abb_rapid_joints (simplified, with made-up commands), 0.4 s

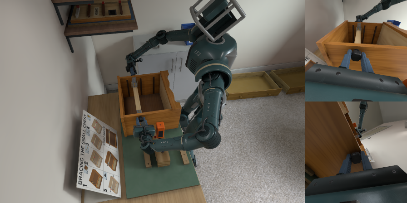R joints 72 26 -111 46 12 84 161, 515 -68 979, -25 97 0, 21 6 98, 28. L joints 58 82 -92 90 -2 59 -132, 415 316 979, 30 -93 -23, -95 -26 -19, 28. Torso joints 453. Base. Camera 297 946 1850, 5 -67 -75, -100 -8 0
T_ROB_R: MoveAbsJ [72.2,25.5,-110.8,46.5,11.5,83.9,161.1], v10, fine, tool0;
T_ROB_R: g_MoveTo 28.5;
T_ROB_L: MoveAbsJ [58.3,81.6,-92.1,90.0,-1.5,59.5,-132.2], v10, fine, tool0;
T_ROB_L: g_MoveTo 28.5;
Set_torso [453.5];
Set_base [0.0,0.0,0.0];

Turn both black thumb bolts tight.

T_ROB_R: MoveAbsJ [72.1,25.7,-110.7,46.7,11.4,83.8,160.7], v10, fine, tool0;
T_ROB_R: g_MoveTo 39.5;
T_ROB_L: MoveAbsJ [58.2,82.0,-92.2,90.4,-1.7,58.7,-131.9], v10, fine, tool0;
T_ROB_L: g_MoveTo 39.5;
